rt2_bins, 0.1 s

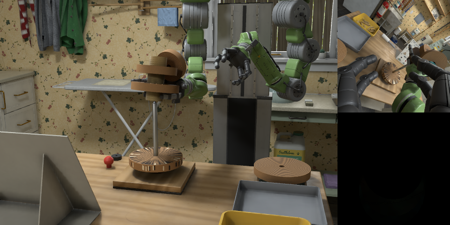R 642 -218 1157, 94 -34 10, -34 -94 0, 126, tips 18 -99 131, 18 103 128, -18 33 150, -18 -31 150. L 445 -9 1193, 92 -20 -33, 8 -73 68, 65, tips 18 41 147, 18 -40 146, -18 -40 146, -18 40 146. Base. Camera 1856 139 1391, -94 -25 -24, -25 97 -2

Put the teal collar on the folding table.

0 128 128 128 128 128 128 0 128 128 128 128 128 128 128 128 128 128 128 128 130 122 136 142 128 122 123 128 128 128 128 128 128 128 128 128 128 128 128 128 128 128
